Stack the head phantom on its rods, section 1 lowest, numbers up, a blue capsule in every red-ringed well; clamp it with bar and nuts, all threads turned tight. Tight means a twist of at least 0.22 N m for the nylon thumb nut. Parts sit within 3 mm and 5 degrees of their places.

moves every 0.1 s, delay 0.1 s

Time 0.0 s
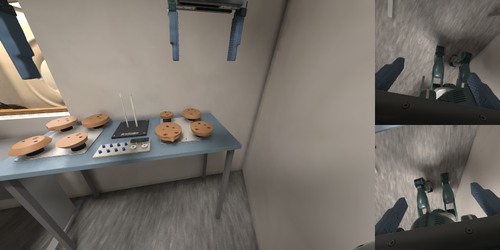C527 R508501324501600500598499521110e558475276 L430507296501600499598499521110e401483232 E488527

hold
R500497500 L500497500
R500491500e500491500 L500491500e500491500
R500483500e501482500 L500483500e500482500
R500477500e500478500 L500477500e500478500
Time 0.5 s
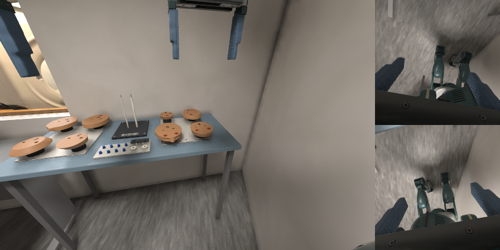C527 R508501324501600500598499521110e558477276 L430506296501600499598499521110e401484232 E488527

R500474500e497479501 L500474500e502478501
R500477500e498480500 L500477500e501479501
R500480500e500480500 L500480500e500480500
R500481500e501480500 L500481500e500480500
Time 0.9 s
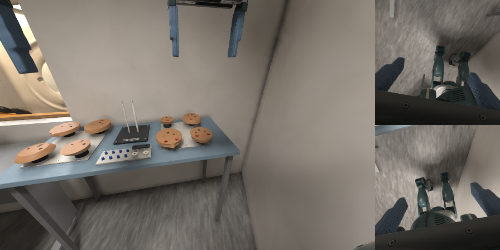C527 R508500324501600500598499521110e557476276 L430505296501600499598499521110e402483233 E488527

R500483500e502479500 L500483500e498480499
R500492500e503484499 L500492500e497486499
L500498500
R500500500
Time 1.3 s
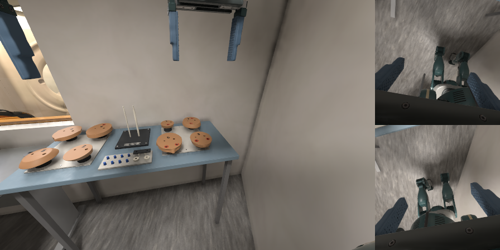C527 R508502324501600500598499521110e558476276 L430507296501600499598500521110e401483233 E488527

hold
hold
hold
L500500501
L499501503501501500500
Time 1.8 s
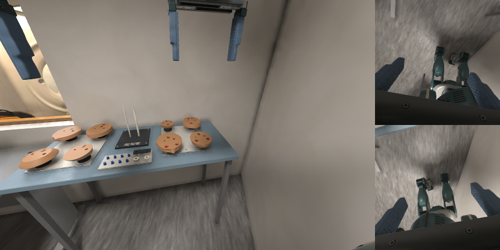C527 R508501324501600500598499521110e558475275 L430507296501600499598499521110e401483232 E488527

L499502506503502500500
L498502509505503500500
L498503513507504501500
L497504517509506501500
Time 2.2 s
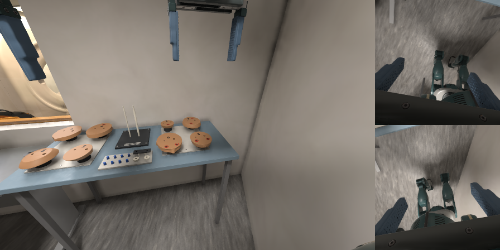C527 R508501324501600500598499521110e558475276 L429508300500600507599499517110e400484233 E488527

L497504520510508501500e496503500
L496503524512508502500e496502499
L495501527514509503500e494504500
L494500530516512504500e492506500
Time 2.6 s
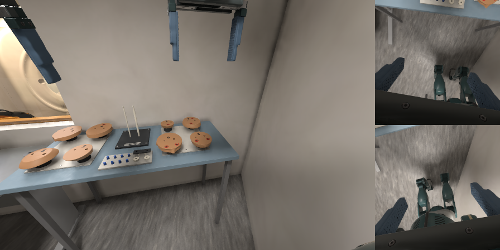C527 R508501324501600500598499521110e558475276 L427510310499597524600500504110e398485233 E488527

L494499532518514505500e492507500
L495496534520515507500e491507500
L496493535521516509500e490508500
L497489536523517510500e490509500
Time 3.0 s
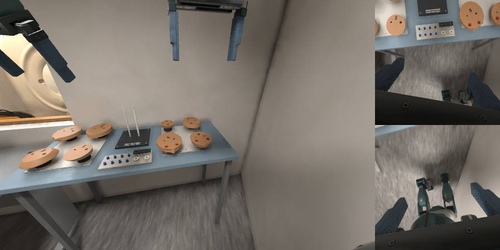C527 R508501324501600500598499521110e558475275 L425508325498586552598512483110e394488233 E488527

L499484536524519512500e489510499
L501480533525520515500e489510499
L503475531527521517500e488511498
L507472527529521519500e488512498
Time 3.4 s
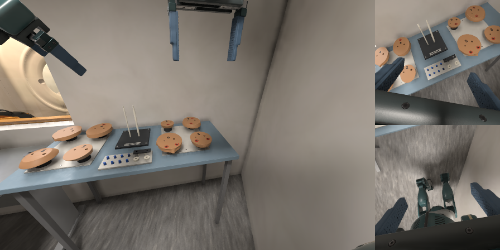C527 R508501324501600500598499521110e558475275 L425501338501564577586538467110e390491233 E488527

L512468522531522521500e488513498
L516464515532522524500e488513498
L520462507533521526500e488514498
L525463499535521528500e488514498
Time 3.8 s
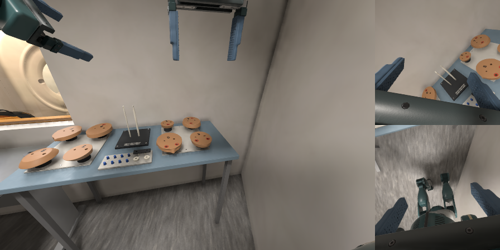C527 R508501324501600500598499521110e558475275 L432484347518520596549583474110e384498233 E488527

L528464490536521530500
L532467481538520531500
L535473472540519532500
L538481464541518534500
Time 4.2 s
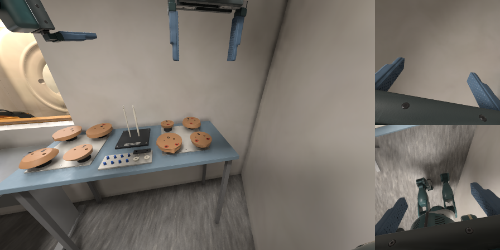C527 R508501324501600500598499521110e558475276 L445470339547481586501598521110e379504232 E488527

L538492458541517534500
L536505455540517534500
L533516455539516533500e492514502
L529528456537516533500e492515503
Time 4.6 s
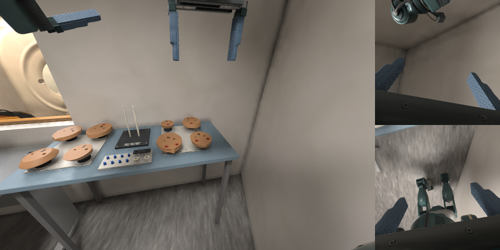C527 R508501324501600500598499521110e558475276 L459470322576470558472566570110e377509231 E488527

L523539459535516533500e494514502
L518547462533516533500e495512501
L511554466530515532500e495511501
L504560470528516532500e495510501
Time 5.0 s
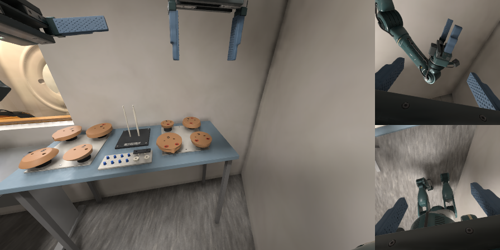C527 R508501324501600500598499521110e558475275 L469487304596491526474506597110e374515232 E488527

L496564474527516533500e496510501
L489564479524516532500e497509500
L482563484521515531500e497509500
L475562487519515531500e497509500
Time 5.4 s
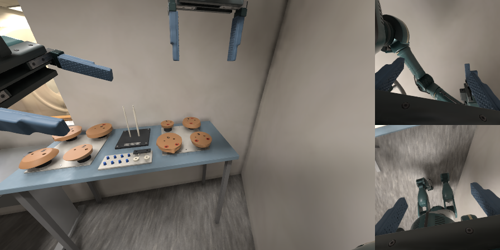C527 R508501324501600500598499521110e558475275 L465519293592538506511459591110e371521232 E488527

L469558491516514531500e497508499
L465553494514513530500e498507499
L462547496511513528500e497508499
L460540497509511527500e498507500
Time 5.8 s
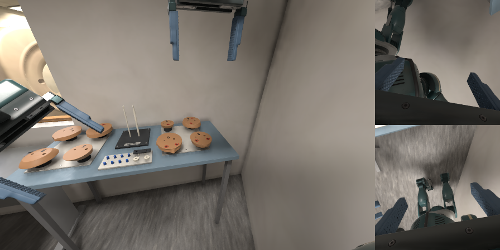C527 R508501324501600500598499521110e558475275 L452540289572570501545453576110e370524231 E488527

L459535498507510526500
L459530499506509524500
L461524499504508522500
L463519499503506521500
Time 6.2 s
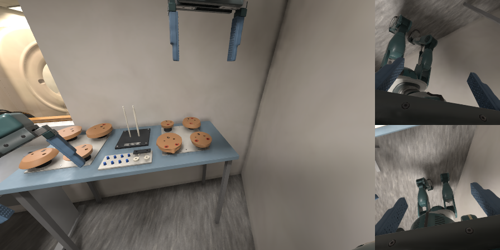C527 R508501324501600500598499521110e558475276 L432556288537593500573471562110e369527230 E488527

L467514499502505518500e499505500
L470511499501504516500e499507502
L473509499500504514500
L477506499500503512500
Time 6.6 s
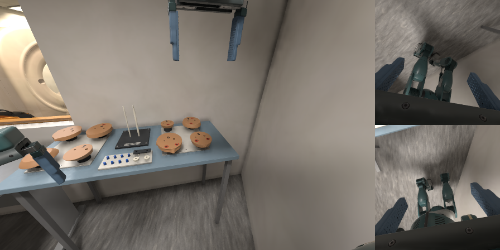C527 R508501324501600500598499521110e558475276 L420561288516599500582487556110e368529230 E488527

L481504498500502510500
L485503498500501508500
L490502499500501505500
L494501500500501503500
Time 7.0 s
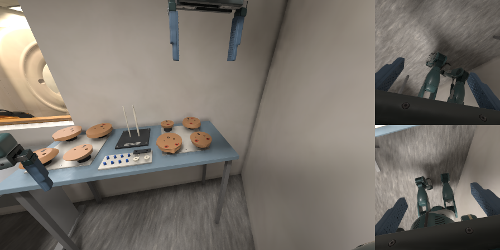C527 R508501324501600500598499521110e558475275 L411563287501600500584499554110e368530229 E488527

hold
hold
hold
B503501500
B510505500
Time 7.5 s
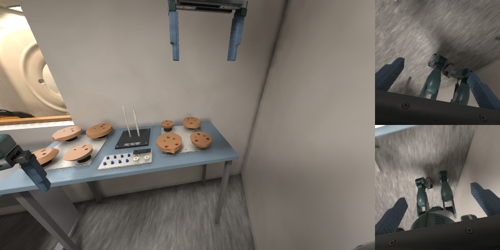C527 R508501324501600500598499521110e558475276 L411563287500600500585500553110e368530229 E488527

B518509500
B526513500
B534516500
B541519500
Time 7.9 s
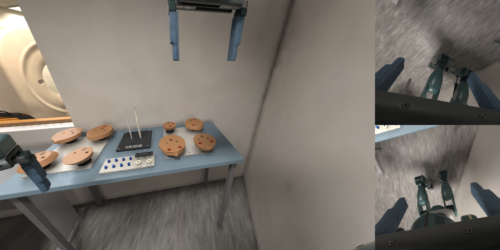C527 R508501324501600500598500521110e558475276 L411563287500600500585500553110e368530229 E488527

B546522499
B552525499
B556527500
B558528500
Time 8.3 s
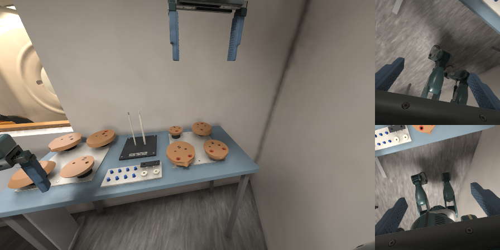C527 R508501324501600500598499521110e558475275 L411563287500600500585500553110e368530229 E488527

B560528499
B561529499
B562529500
B560529500
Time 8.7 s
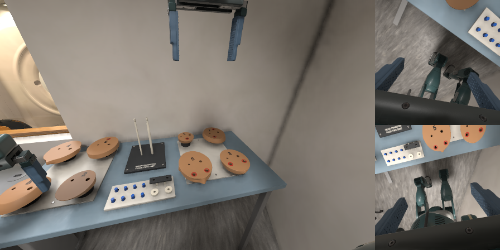C527 R508501324501600500598500521110e560475272 L411563287500600500585500553110e370530226 E488527

B558528500
B554526500
B551524500
B545521499
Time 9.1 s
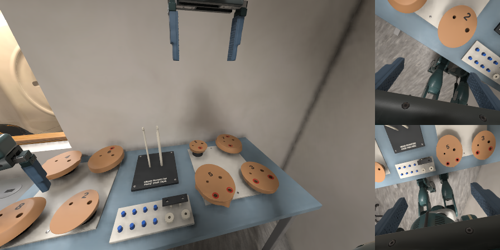C527 R508501324501600499598499521110e558475275 L411563287500600500585500553110e368530229 E488527

B539519499
B531515500
B525512500
B517508500
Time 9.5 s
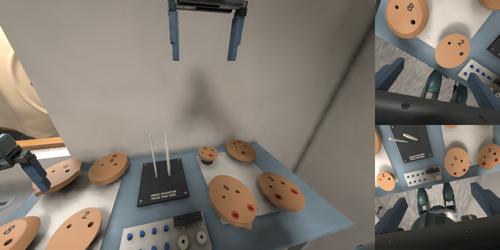C527 R508501324501600499598499521110e559475274 L411563287500600500585500553110e369530228 E488527

B508504500
hold
hold
hold
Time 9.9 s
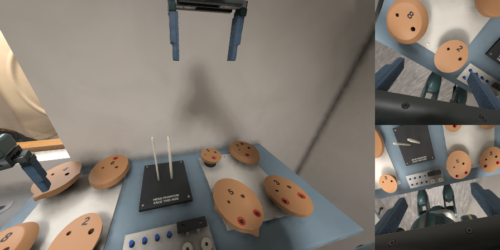C527 R508501324501600500598499521110e558475276 L411563287500600500585500553110e368530229 E488527

hold
hold
hold
E502502
E515516
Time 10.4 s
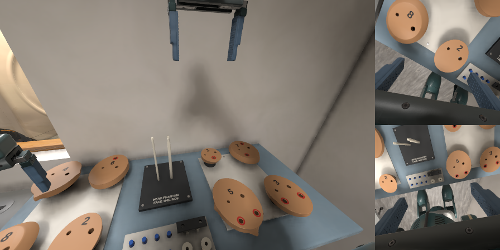C527 R508501324501600500598499521110e558475275 L411563287500600500585500553110e368530229 E488527

E534538
E548553
E544549
hold
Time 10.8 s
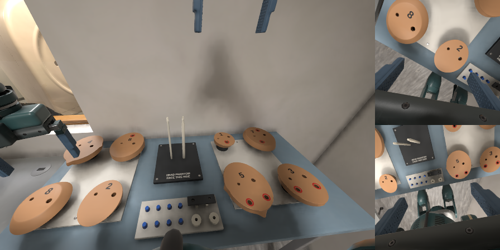C537 R524497323501600500600499505110e565471267 L422559302500600500592500539110e370526251 E498537

hold
hold
hold
hold
hold
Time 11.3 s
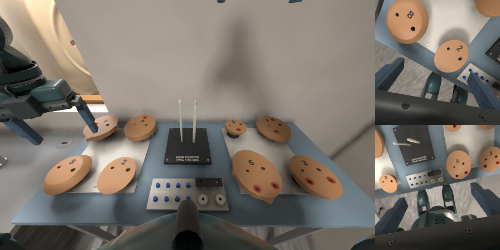C540 R528496322501600499600499500110e566470264 L425558306500600500594500535110e371525257 E500540

hold
R497509498499501500460e506501501 L500507500500500500460
R494520496498502500460e514504504 L501515500500500500460
R491533493498503501460e521507508 L501525499499500500460
R489542491497504501460e524511512 L502531499
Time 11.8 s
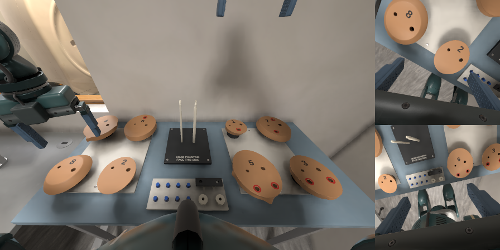C540 R526505320500600497600500498089e572472266 L425565305500600499594500535110e371527257 E500540

R487546490496505501460e522514517 L502533499
R486548489496505501460e519515519 L501531499500500500460
R485549489496505501460e514515518 L501525499500500500460
R486549489496505501460e507511514 L501516500500500500460
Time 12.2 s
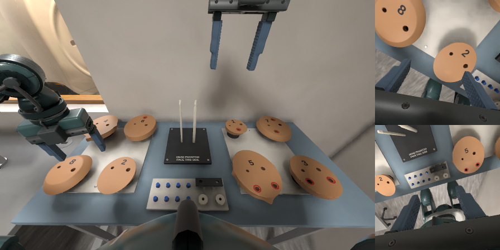C540 R521523316499600492600500491058e579477272 L426577305500600499594500535085e370530256 E500540

R486549489496505501467e501508511 L500509500500500500460
R486548489496505501500e497506511 L500502500500500500460
R485549489496505501500e495507513 L500500500500500500460
R486550489496505501500e492508514 L500500500500500500467
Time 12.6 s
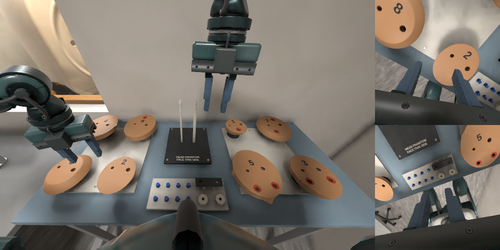C540 R513548310497599486598500482020e579481279 L426580305500600499594500535044e370532256 E500540

R486549489496505501500e490509515 L500500500
R486548490497505501500e488510517
R486549490497505501500e486511519
R486549489496505501500e483513520
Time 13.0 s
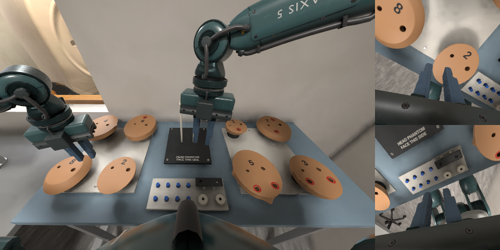C540 R507570305495598480597500475020e573486287 L426580305500600499594500535020e370532256 E500540

R486549489496505501500e481516520
R487548491497505501500e481518519
R491542493498504501500e483517517
R494536495498502501500e486515514
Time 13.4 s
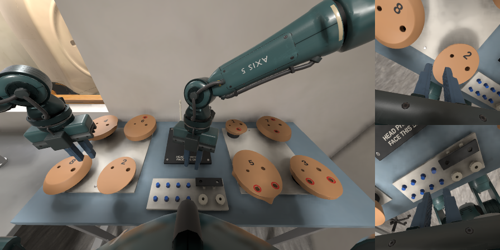C540 R502590301492597476595499468020e565493295 L426580305500600499594500535020e370532256 E500540

R496531497
R497529499500501500500
R499525500
R500520500
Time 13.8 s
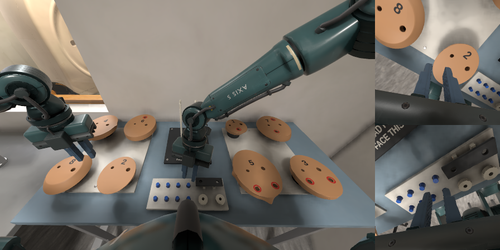C540 R501602300492596475594499467020e561498299 L426580305500600499594500535020e370532256 E500540

R500511500
hold
R500500500
hold
R500501500
R500507499
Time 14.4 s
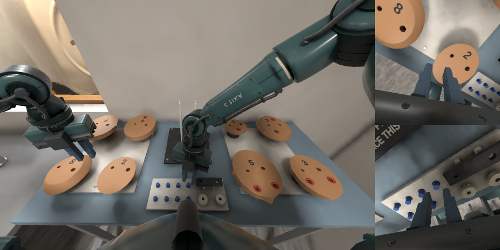C540 R501606300492596475594499467020e559501301 L426580305500600499594500535020e370532256 E500540

R499513499
R499516500
R500515500
R500509500
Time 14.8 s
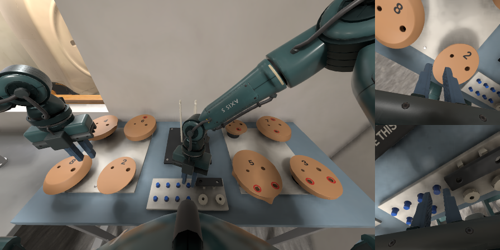C540 R501611299492596475594499467020e557504303 L426580305500600499594500535020e370532256 E500540

hold
hold
R500500500500501501480
hold
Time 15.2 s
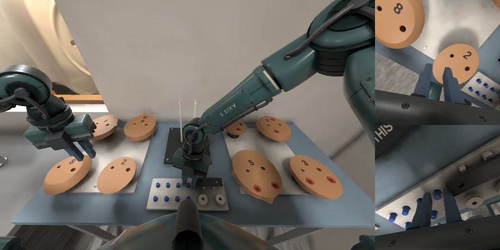C540 R501613299492596475594500466020e556505303 L426580305500600499594500535020e370532256 E500540

R500500500499500500500
R500500500
hold
hold
R500491500 L508502500
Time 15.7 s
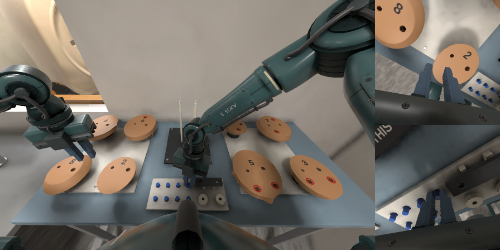C540 R501613299491596474594500466010e557506304 L426580305500600499594500535020e370532256 E500540

R501480500e505485492 L518505501501500501500
R505468500 L530507501503500501500
R510461499501499499500 L537509501503500501500
R522462497 L543510500503500501500
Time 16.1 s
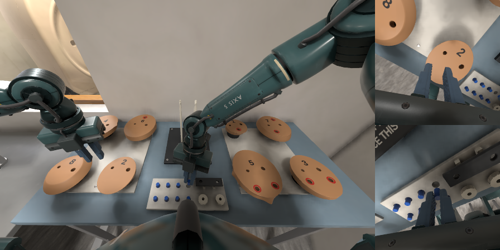C540 R502603300491596475594500466010e562497298 L436582305499600501594501535020e374528266 E500540

R534470495 L546511500504500501500e526486540
R543481494e551496484 L546511499504500501500
R548491493e562512487 L546512497504500501500
R550497492e566523485 L545512494503500501500
